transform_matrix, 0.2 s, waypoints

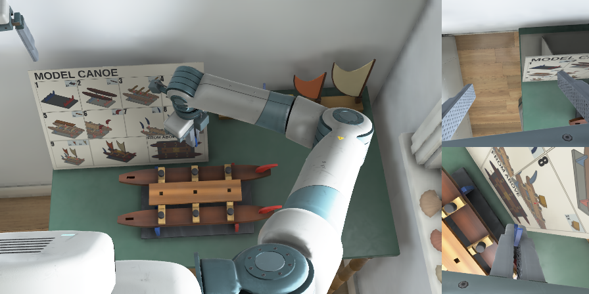R 563 -175 127, 0 0 -100, 70 -71 0, 5. L 711 217 359, 0 0 -100, 0 -100 0, 128. Base. Camera -23 -158 1362, 41 -6 -91, -15 -99 0
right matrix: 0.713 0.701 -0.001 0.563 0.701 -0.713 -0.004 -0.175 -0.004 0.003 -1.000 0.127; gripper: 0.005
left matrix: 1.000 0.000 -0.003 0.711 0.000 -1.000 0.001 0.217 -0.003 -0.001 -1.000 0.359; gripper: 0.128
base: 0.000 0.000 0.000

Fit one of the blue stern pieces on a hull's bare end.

right matrix: 0.515 0.857 0.000 0.542 0.857 -0.515 0.004 -0.113 0.003 -0.003 -1.000 0.128; gripper: 0.000
left matrix: 1.000 0.000 -0.002 0.711 0.000 -1.000 0.001 0.218 -0.002 -0.001 -1.000 0.359
